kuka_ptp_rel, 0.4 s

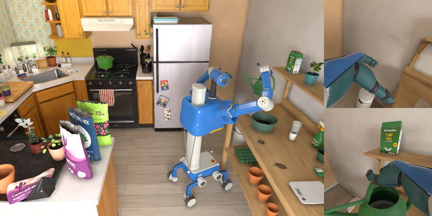R joints 123 86 -68 102 -74 71 -102, 508 -155 386, 23 62 -75, 97 -22 12, 0, tips 54 57 108, 20 42 78, 4 42 52. L joints 34 69 25 137 77 -89 101, 455 227 236, 44 -73 -53, -87 -48 -6, 96, tips 15 12 123, 21 -106 124, 4 -106 125. Torso joints 456. Base. Camera -1229 -1535 1150, 39 79 -48, 90 -44 0

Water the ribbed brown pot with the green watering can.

R: PTP_REL {A1 0.19, A2 0.00, A3 0.09, A4 0.17, A5 -0.03, A6 0.16, A7 0.22}
L: PTP_REL {A1 -0.20, A2 -0.07, A3 0.50, A4 0.12, A5 0.20, A6 -0.16, A7 -0.06}
SET_base({forward -22.8, left 11.4, turn_left -2.25})
